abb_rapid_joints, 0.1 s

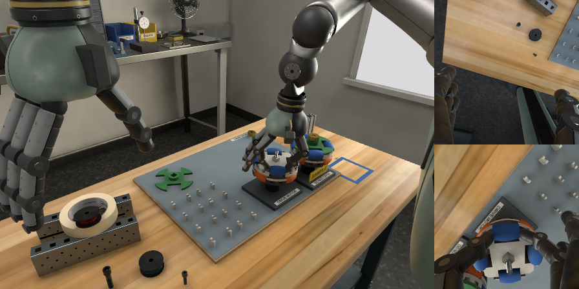R joints 120 39 -114 136 -69 9 153, 391 -154 130, 5 4 -100, 85 52 6, 35, tips 0 -27 144, 23 78 145, 0 26 148, -23 78 145. L joints -14 143 35 118 -69 49 -119, 430 279 338, 0 0 -100, 0 -100 0, 126, tips 0 76 145, 23 -74 147, 0 -74 147, -23 -74 147. Torso joints 677. Base. Camera 168 413 513, 51 -71 -49, -81 -58 0
T_ROB_R: MoveAbsJ [120.0,39.2,-114.3,135.9,-68.6,9.4,153.2], vmax, fine, tool0;
T_ROB_R: g_MoveTo 34.7;
T_ROB_R: Set_thumb [0.0,-26.6,144.2];
T_ROB_R: Set_index [23.0,78.2,145.2];
T_ROB_R: Set_middle [0.0,25.8,147.6];
T_ROB_R: Set_ring [-23.0,77.6,144.9];
T_ROB_L: MoveAbsJ [-13.7,142.8,34.9,117.5,-69.3,48.7,-119.4], vmax, fine, tool0;
T_ROB_L: g_MoveTo 126.1;
T_ROB_L: Set_thumb [0.0,75.7,144.9];
T_ROB_L: Set_index [23.0,-74.1,146.5];
T_ROB_L: Set_middle [0.0,-74.1,146.5];
T_ROB_L: Set_ring [-23.0,-74.1,146.5];
Set_torso [676.5];
Set_base [0.0,0.0,0.0];

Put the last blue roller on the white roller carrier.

T_ROB_R: MoveAbsJ [121.1,39.4,-113.5,136.1,-69.2,11.0,153.4], vmax, fine, tool0;
T_ROB_R: g_MoveTo 36.3;
T_ROB_R: Set_thumb [0.0,-27.2,144.2];
T_ROB_R: Set_index [23.0,78.5,145.1];
T_ROB_R: Set_middle [0.0,26.8,147.6];
T_ROB_R: Set_ring [-23.0,77.3,145.1];
T_ROB_L: MoveAbsJ [-13.7,142.8,34.9,117.6,-69.3,48.7,-119.4], vmax, fine, tool0;
